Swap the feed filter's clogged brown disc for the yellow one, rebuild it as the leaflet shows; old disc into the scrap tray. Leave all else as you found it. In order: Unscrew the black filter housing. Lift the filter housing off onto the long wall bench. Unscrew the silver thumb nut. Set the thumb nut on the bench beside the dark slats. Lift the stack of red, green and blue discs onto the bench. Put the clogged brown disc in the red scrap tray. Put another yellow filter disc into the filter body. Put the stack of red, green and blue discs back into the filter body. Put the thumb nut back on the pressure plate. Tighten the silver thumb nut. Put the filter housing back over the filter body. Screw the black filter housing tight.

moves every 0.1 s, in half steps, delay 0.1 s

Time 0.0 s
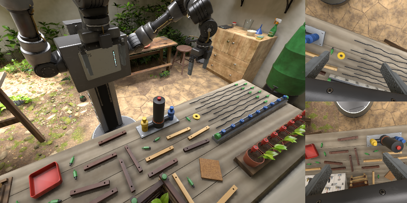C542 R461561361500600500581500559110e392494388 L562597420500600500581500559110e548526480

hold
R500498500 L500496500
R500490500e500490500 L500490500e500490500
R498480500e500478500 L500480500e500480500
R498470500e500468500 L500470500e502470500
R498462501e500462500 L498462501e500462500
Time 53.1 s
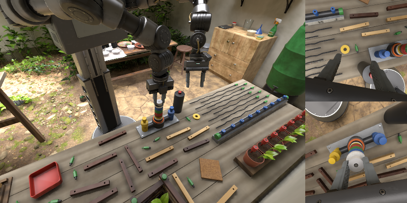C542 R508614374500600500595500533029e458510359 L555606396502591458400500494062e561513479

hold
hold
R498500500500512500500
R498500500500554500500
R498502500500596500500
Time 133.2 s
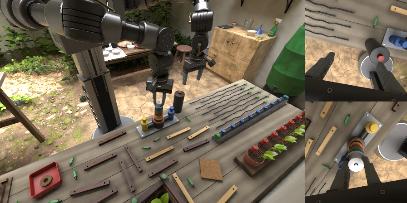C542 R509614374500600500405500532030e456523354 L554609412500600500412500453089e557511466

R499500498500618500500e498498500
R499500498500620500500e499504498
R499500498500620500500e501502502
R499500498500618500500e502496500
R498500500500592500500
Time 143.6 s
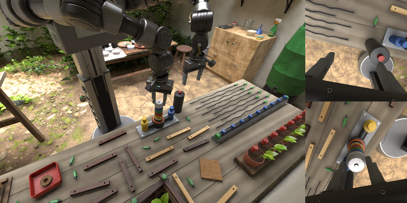C542 R509615374500600500402500521040e457514357 L554610412500600500412500453089e557511466

R498498500500382500500e500498500
R500500500500384500500e500500500
R500500500500410500492e500502500
R500500500500456500500
hold
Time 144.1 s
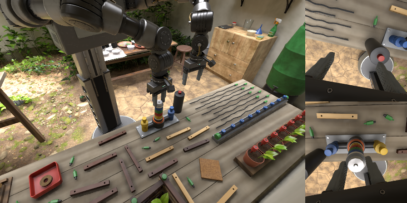C542 R508615374500600500426500433040e457514357 L554609412500600500412500453089e557511466

hold
R498500500500500500492
hold
R498500500
hold
R498500500500512500492
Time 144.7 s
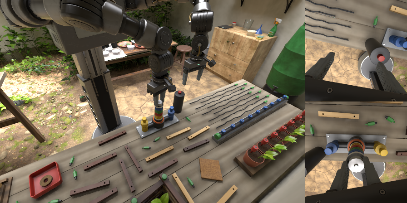C542 R509615374500600500427500431030e457514357 L554609412500600500412500453089e557511466

R498500500500534500500
R498500500500552500500
R500500498500556500500
R500500498500548500500
R498500500500534500500
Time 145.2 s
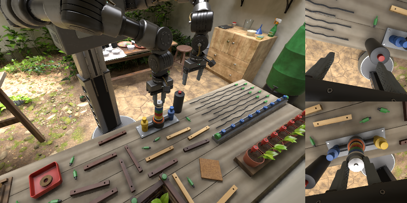C542 R509615374500600500410500457031e456517356 L554609412500600500412500453089e557511466

R498500500500522500500
R498500500500518500500
R498500500500518500500
R498500500500518500500
R500500500500524500500
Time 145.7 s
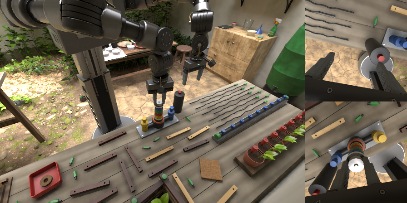C542 R509615374500600500402500479030e456519355 L554609412500600500412500453089e557511466

R500500500500538500500
R500500500500552500500
R500500500500496500500
hold
hold
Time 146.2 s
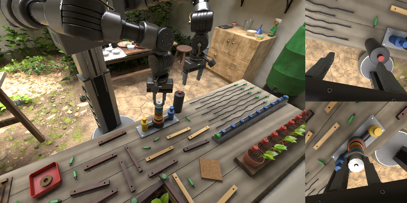C542 R509615374500600500400500499031e456521354 L554609412500600500412500453089e557511466

hold
hold
R500500502500506500500
R500500502500514500500
R500500502500520500500
R500500502500518500500
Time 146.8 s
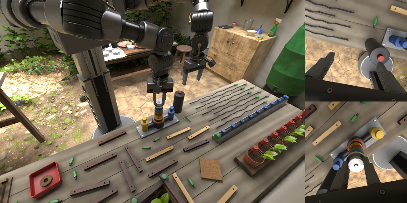C542 R509615374500600500400500496030e456521354 L554609412500600500412500453089e557511466

R500500500500512500500
hold
hold
R500500500500504500530
hold
hold
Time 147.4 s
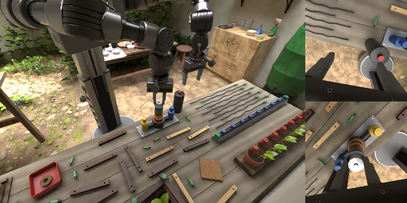C542 R509615374500600500400500504030e456521354 L554609412500600500412500453089e557511466

hold
hold
hold
R498490500 L491502496
R498474500 L476508488
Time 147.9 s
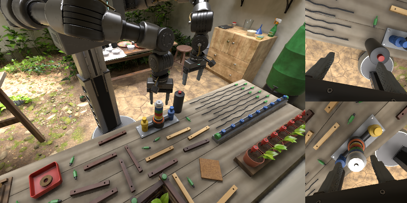C542 R509615374500600500400500505060e456521354 L554609412500600500412500453089e557511466

R492454498500500500520 L456518477
R479440493 L436528465
R453446483e461452454 L436540465500500500488
R419466469e441448435 L451552474
R396484461e427462424 L473560485
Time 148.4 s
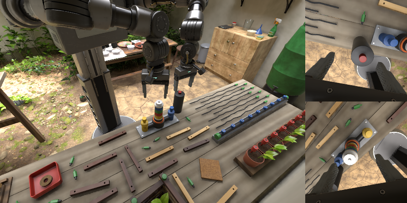C542 R501602372500600499400501505080e451513349 L541617405500600500412500453089e554516457

R386492461e420478422 L489564495
R386494461502500500500e413484424 L498560500
R386494461e409486432 L500548500
R384494461 L500532500
R382496460
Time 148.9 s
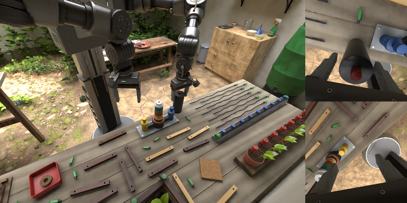C542 R472600361501600500400501505080e430506329 L539632403500600500412500453077e552527452

R390496462
R401496467
R424496474
R449498482e452492485
R472500489 L501500502500500500460
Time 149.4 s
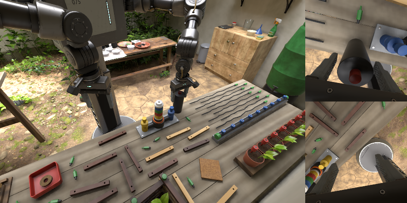C542 R447599352501600500400501505080e405505316 L539633403500600500412500453077e552529452

R488500497 L501502502500500500460
R498500501 L502502500500500500460
L502500500500500500460
L500498500500500500460
L500498500500500500490
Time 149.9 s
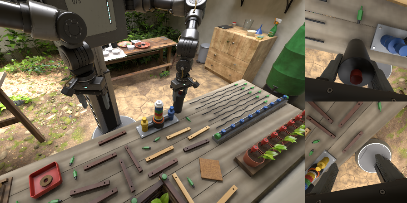C542 R444599351500600500400500505080e402504315 L539633404500600500412500453057e552529452

L500498500500500500490
L500500500500500500490
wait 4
L498482500500488500500
L498460500500472500500
L500432500500454500500
L500410502500438500500
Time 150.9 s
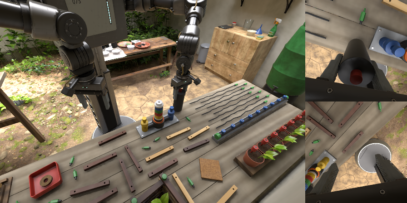C542 R444599351500600500400500505080e402504315 L539628403500600500420500441057e553527453

L500390500500424500500e508438520
L500382500500416500500e500418516
L495382497502412500500e490406508
L488388491502406500500e482408500
L475406476502400500500e475422486
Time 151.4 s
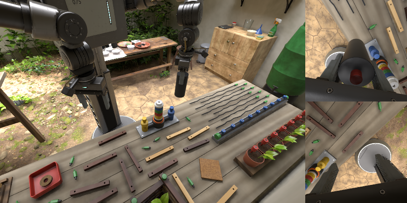C542 R444599351500600500400500505080e402504315 L538598403500600500481500402057e553508458

L461428464500398502500e468442470
L450454451500396502500e461458454
L442472441500394500500e456474441
L434484437502394500500e452490431
L431488437500396500500e448490432
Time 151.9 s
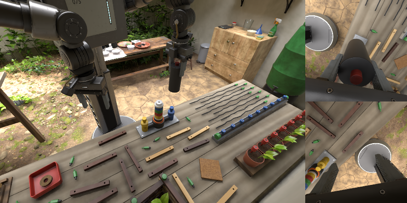C542 R444599351500600500400500505080e402504315 L526584391500600500570500429057e544494448

L429490434500396500500e446494434
L434492437498398500500e443494437
L448506451498412501500e456508451
L463520467498428501500e474524463
L481530483500450502500
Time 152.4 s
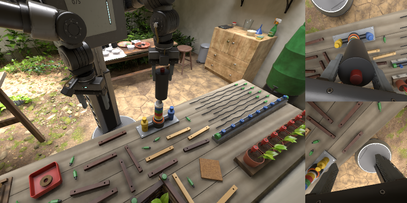C542 R444599351500600500400500505080e402504315 L510583375500600500599500510057e531493431

L495530495500472500500
L502520500500488500500
hold
hold
hold
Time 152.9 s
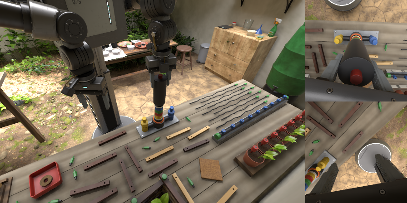C542 R444599351500600500400500505080e402504315 L509589374500600500596500529057e530499428

hold
L500502500
L500508500
L500514500
L500516500
